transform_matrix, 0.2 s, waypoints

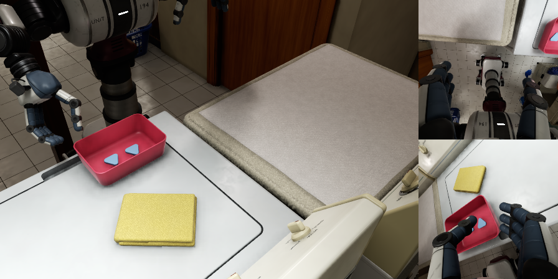R 508 -369 1177, 70 6 -71, -33 -86 -40, 41, tips 0 -30 145, 23 29 146, 0 29 146, -23 29 146. L 453 79 1320, 0 0 -100, 0 -100 0, 126, tips 0 76 145, 23 -74 147, 0 -74 147, -23 -74 147. Camera 1205 -544 1738, -55 49 -67, 66 75 1
right matrix: 0.632 -0.328 0.702 0.508 -0.514 -0.856 0.063 -0.369 0.580 -0.400 -0.710 1.177; gripper: 0.041; thumb: 0.000 -0.030 0.145; index: 0.023 0.029 0.146; middle: 0.000 0.029 0.146; ring: -0.023 0.029 0.146
left matrix: 1.000 0.000 0.000 0.453 0.000 -1.000 0.000 0.079 0.000 0.000 -1.000 1.320; gripper: 0.126; thumb: 0.000 0.076 0.145; index: 0.023 -0.074 0.147; middle: 0.000 -0.074 0.147; ring: -0.023 -0.074 0.147

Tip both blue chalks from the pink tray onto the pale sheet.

right matrix: 0.651 -0.161 0.742 0.505 -0.313 -0.947 0.069 -0.368 0.691 -0.277 -0.667 1.164; gripper: 0.042; thumb: 0.000 -0.031 0.145
left matrix: 1.000 0.000 0.000 0.453 0.000 -1.000 0.000 0.080 0.000 0.000 -1.000 1.319
